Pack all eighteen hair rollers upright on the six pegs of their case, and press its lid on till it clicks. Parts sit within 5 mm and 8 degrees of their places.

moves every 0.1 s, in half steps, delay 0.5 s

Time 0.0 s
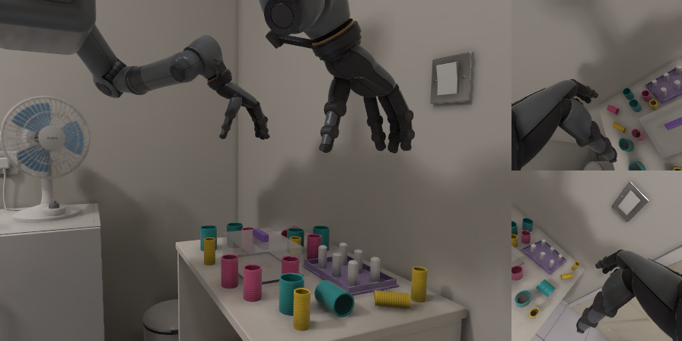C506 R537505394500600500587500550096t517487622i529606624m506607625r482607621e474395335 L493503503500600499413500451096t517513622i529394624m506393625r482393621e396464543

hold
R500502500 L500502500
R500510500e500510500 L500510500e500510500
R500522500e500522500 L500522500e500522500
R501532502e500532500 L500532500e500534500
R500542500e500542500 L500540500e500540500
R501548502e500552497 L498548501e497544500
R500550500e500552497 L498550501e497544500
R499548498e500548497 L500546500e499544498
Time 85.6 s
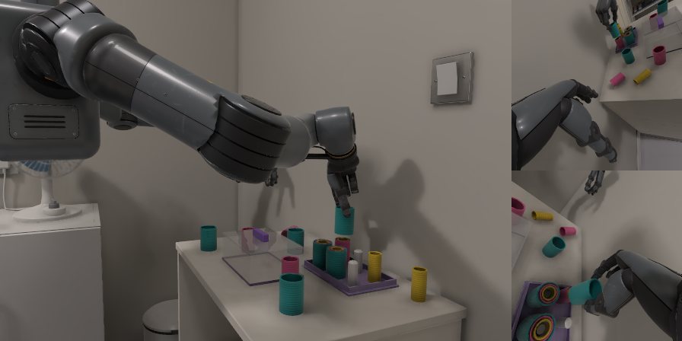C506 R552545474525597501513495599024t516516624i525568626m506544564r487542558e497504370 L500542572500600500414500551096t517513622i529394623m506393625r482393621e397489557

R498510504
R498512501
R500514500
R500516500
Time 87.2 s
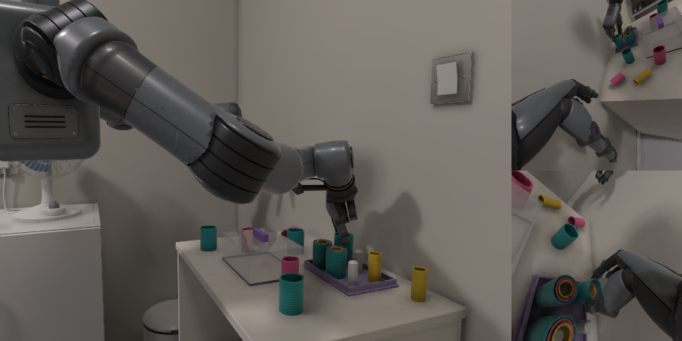C506 R552562475526596503513494599025t516516624i525568626m506545563r487542557e494511372 L500542572500600500414500551096t517513622i529394623m506393625r482393621e397489557

Rt502509499i499490497r500501499
R500500500t501503500i500497499r500501500
Rt500499500i500501500r500499500
R500502500t500499500i500501500r500499501
R500500500t500498500i500502500
R500496500t500498500i500502500
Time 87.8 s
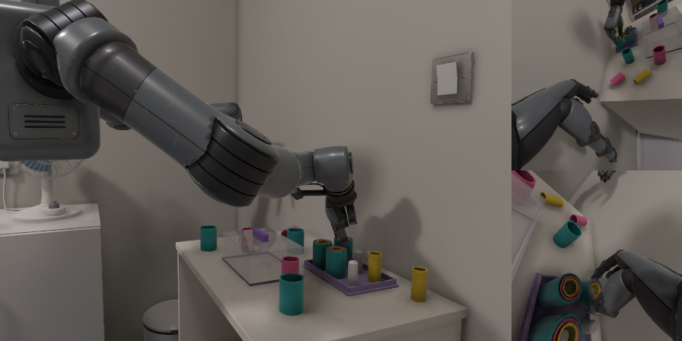C506 R552564475526596503513494599025t516516624i525568626m506545563r487542557e494511372 L500542572500600500414500551096t517513622i529394623m506393625r482393621e397489557

R500492500t500495500i501506500m500500502r500500501
R500484500i501510500m500500506r500499505
R497476500500498500500t501498500i501508500m500498507r500499505
R484468512502488499500t501502500m500499507r500499506
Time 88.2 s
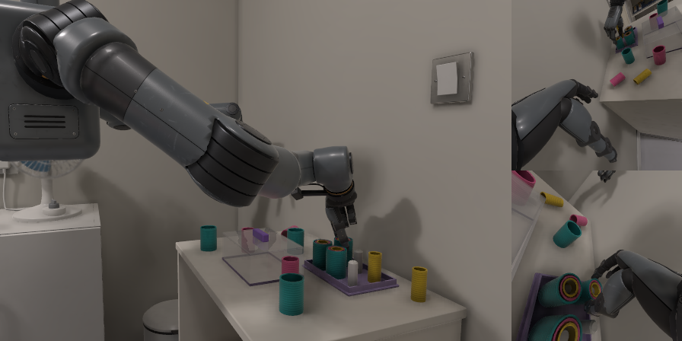C506 R552564475526596503513494599028t516514624i526570626m506545563r487542557e494511372 L500542572500600500414500551096t517513622i529394623m506393625r482393621e397489557

R466466528502478496500t501503500i500500499m500500506r500499505
R451476541502472496500
R441488551502468496500
R435496556504466495500m500500501
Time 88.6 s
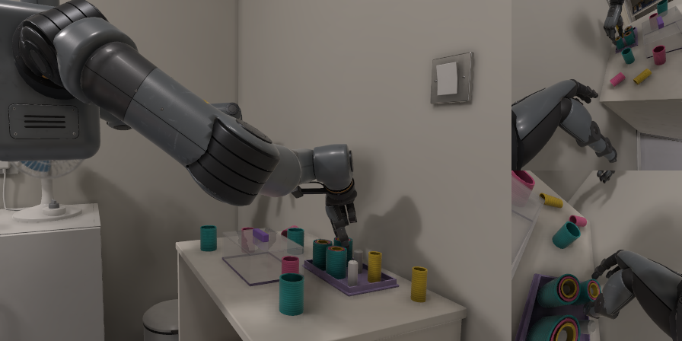C506 R552561475526596503512494599036t516509624i526578626m506544567r487541560e494510372 L500542572500600500414500551096t517513622i529394623m506393625r482393621e397489557

R433498555504466495500
R433498555505466496500
R433498555505466496500
R436498555504466495500
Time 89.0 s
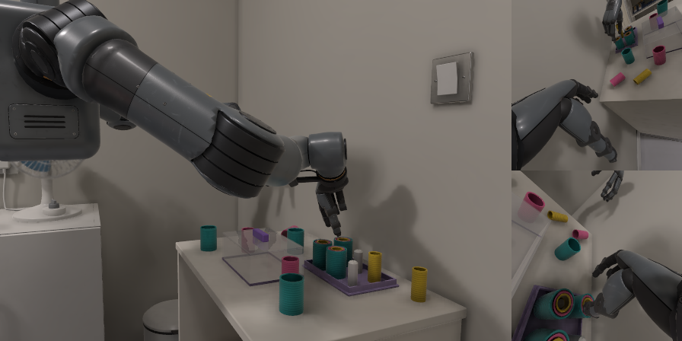C506 R543555482528596509495492600033t517512624i527580625m506544574r487540566e496508374 L500542572500600500414500551096t517513622i529394623m506393625r482393621e397489557

R435500556502466496500
R436502555502468496500
R435504553505468496500
R437514552505466496500
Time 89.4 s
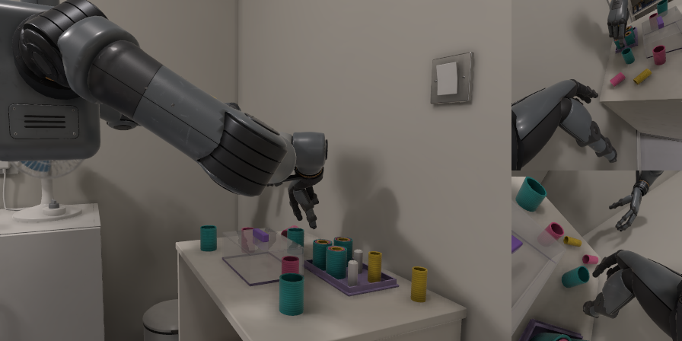C506 R529555494528594519469490595033t517512624i527580625m506544575r487540566e497509380 L500542572500600500414500551096t517513622i529394623m506393625r482393621e397489557

R440522550504466495500
R451538539502470496500
R466548528502474496500
R481542514503480498500
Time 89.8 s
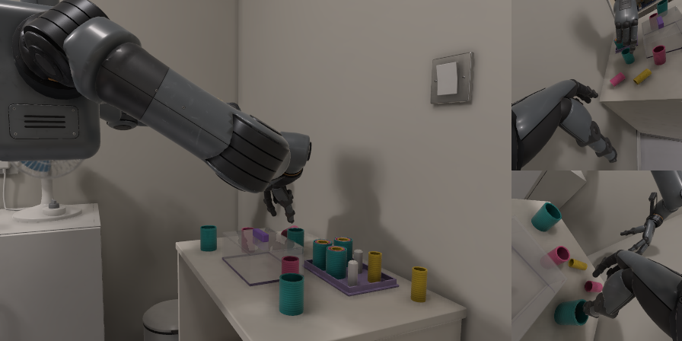C506 R514555507525593528446490584033t517512624i527580625m506544575r487540566e498509389 L500542572500600500414500551096t517513622i529394623m506393625r482393621e397489557

R494528505502486499500
R499514498
hold
hold
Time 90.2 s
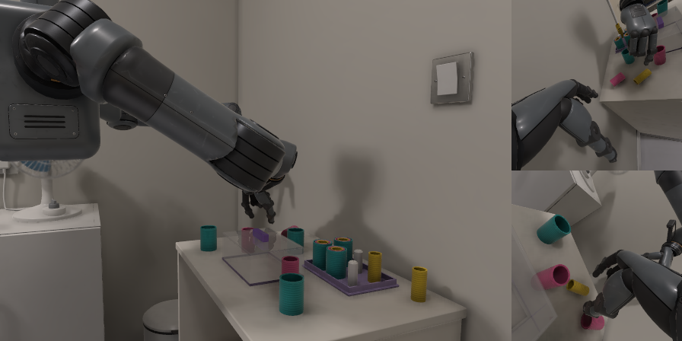C506 R502562516521591535427490568033t517512624i527580625m506544575r487540566e497511399 L500542572500600500414500551096t517513622i529394623m506393625r482393621e397489557

hold
hold
R500512500500498500500t500505500i500495500
R502524499
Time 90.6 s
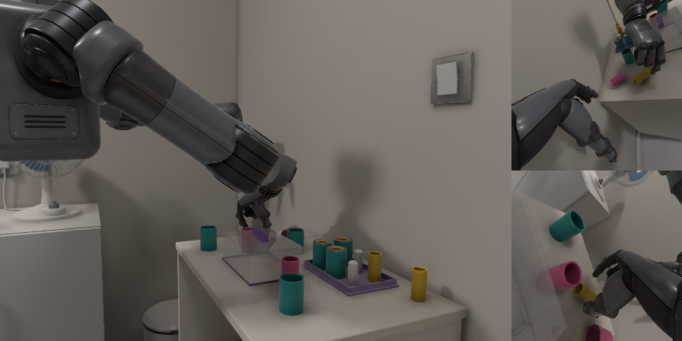C506 R501567518518591538422490561033t517512624i527580625m506544575r487540566e496512401 L500542572500600500414500551096t517513622i529394623m506393625r482393621e397489557

R502530499500498500500
R502528499t500504500i500496500
R499520498t500504500i500496500
R497510500t500504500i500496500
R500504500t500504500i500496500
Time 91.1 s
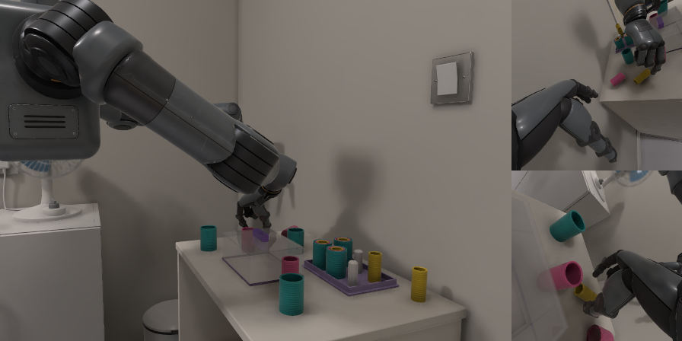C506 R501569518518591538421490561030t517514624i526577625m506544575r487540566e495513402 L500542572500600500414500551096t517513622i529394623m506393625r482393621e397489557

Rt500504500i500496500
Rt500504500i500496500
R500500500t500505500i500496500
Rt500505500i500496500
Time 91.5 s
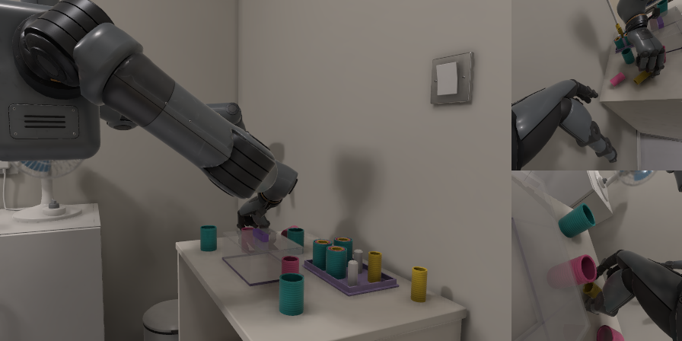C506 R501574518518591538421490560022t517519624i526572625m506544575r487540566e494514403 L500542572500600500414500551096t517513622i529394623m506393625r482393621e397489557

Rt500505500i500496501
R500496500t500501500i500499500
R500494500t501505498i500495498m500500499r500500499
R500486500t501509498i499491497m500500497r500500497
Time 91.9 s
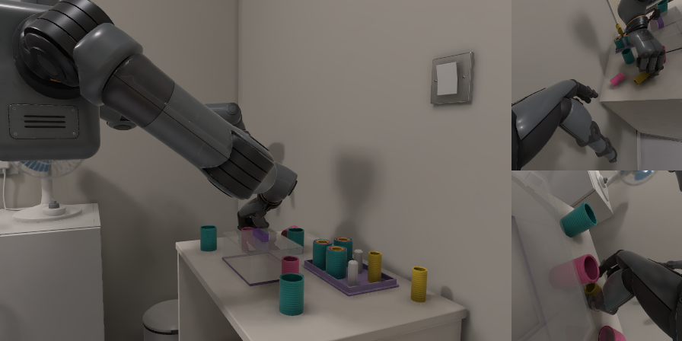C506 R501574518518591538421490560015t517524624i525567625m506544575r487540566e494514403 L500542572500600500414500551096t517513622i529394623m506393625r482393621e397489557

R502476499501504502500t501510497i499491497
R503466498503510510500t501510497i499490497m500500497r500500497e509490486
R505462496504518519500m500500497r500500497
R510460490505524524500t502510498m500500497r500500497
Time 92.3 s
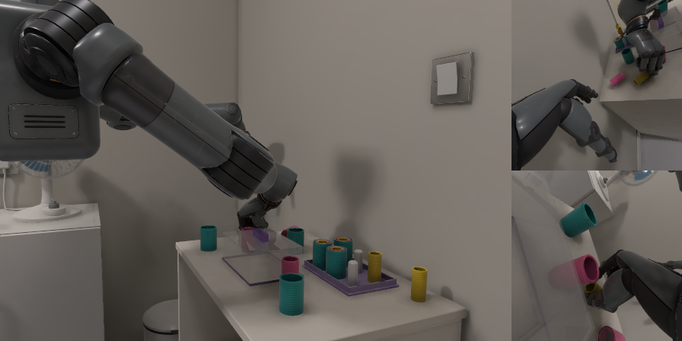C506 R501574518518591538421490560012t517526624i525566625m506544575r487540566e494514403 L500542572500600500414500551096t517513622i529394623m506393625r482393621e397489557

R514462482506526525500m500500497r500500497
R519464476506526525500
R521468472506526525500m500500497r500501497
R523474468506526525500
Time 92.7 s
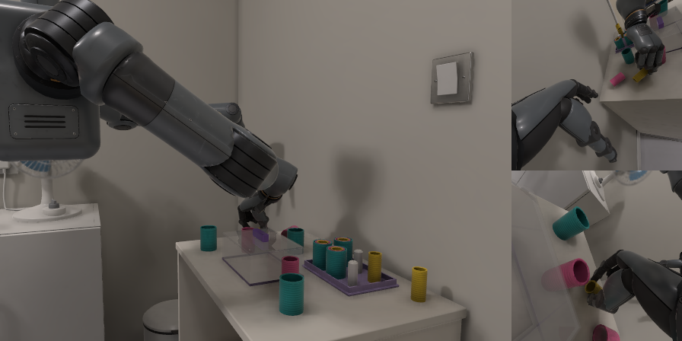C506 R501568518515591538425485564010t516528623i525565625m506544571r487540563e495513400 L500542572500600500414500551096t517513622i529394623m506393625r482393621e397489557

R525478464506526525500m500500497
R527482463506526525500r500501499
R527484463506526525500
R526486461506526525500t503510498i499490497m500501499r500502499
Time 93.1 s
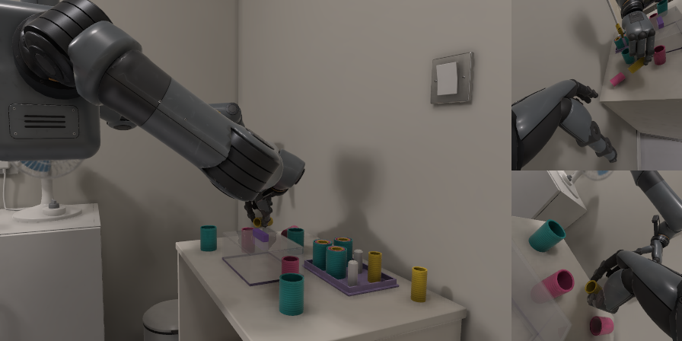C506 R504560513506591540443470577010t516528623i525565625m506544568r487540559e495514391 L500542572500600500414500551096t517513622i529394623m506393625r482393621e397489557

R526488461506524525500
R527492460506526525500
R527492460506526525500e487498455
R525492459506526525500
